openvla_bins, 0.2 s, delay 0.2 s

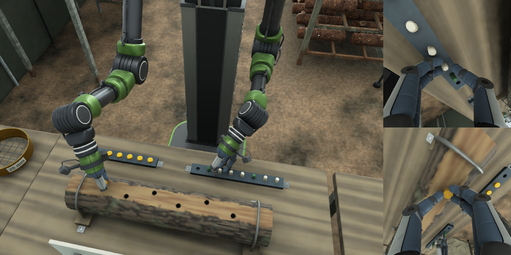R -270 164 892, 2 63 78, -45 -69 57, 11, tips 0 -15 146, 12 12 146, -12 14 147. L 100 149 1045, -21 76 62, -72 31 -62, 16, tips 0 17 145, 12 -16 146, -12 -16 147. Base. Camera 945, -2 -63 -78

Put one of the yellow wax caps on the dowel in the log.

128 128 128 128 128 128 0 128 127 128 128 128 128 128 128 128 128 128 128 128 128 128 32 128 128 128 128 128 128 128 128 128 128 128 128
